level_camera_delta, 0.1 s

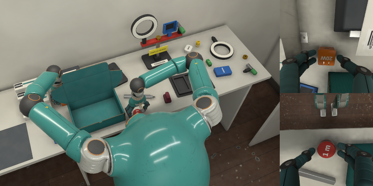R -10 1279 798, 0 100 -1, -91 0 -40, 57, tips 0 -38 145, 12 37 146, -12 37 146. L -416 1277 878, -1 100 0, 93 1 36, 53, tips 0 36 145, 12 -34 146, -12 -34 146. Base. Camera 1307, 0 81 59, 100 0 0

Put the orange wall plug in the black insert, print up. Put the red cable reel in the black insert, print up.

R500500500500500500477t500512500i500488500m500488500 L500500500500500500477t500488500i500512500m500512500
